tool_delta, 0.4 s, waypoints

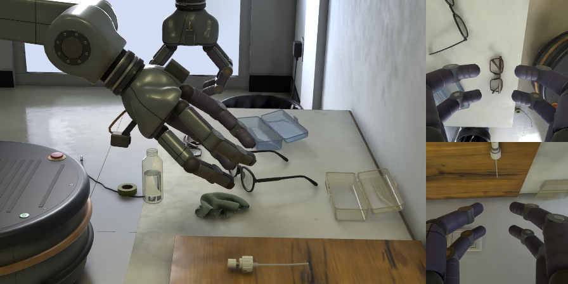R 35 385 906, 79 62 -4, 5 0 100, 42, tips 22 -31 176, 22 30 176, -22 30 176, -22 -30 176. L -40 445 1371, 0 100 0, -100 0 2, 48, tips 22 34 156, 22 -34 156, -22 -34 156, -22 34 156. Camera 585, 1 37 93, 100 -1 0

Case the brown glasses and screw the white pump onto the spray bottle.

R529500523500500500501t500499500i500500500m500500500r500500500 L500500537500500500501t500500500i500500500m500500500r500499500
